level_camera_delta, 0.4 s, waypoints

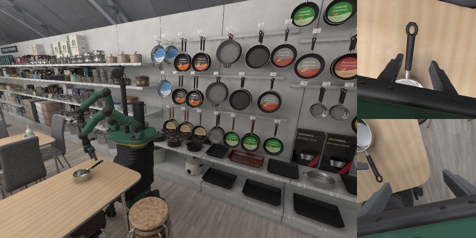R -960 660 1621, 0 100 0, -82 0 58, 110. L -802 827 1462, 16 97 19, 83 -2 -56, 57. Base. Camera 1720, 0 29 96, 100 0 0

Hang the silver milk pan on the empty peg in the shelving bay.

R500500500 L490566520511487497501
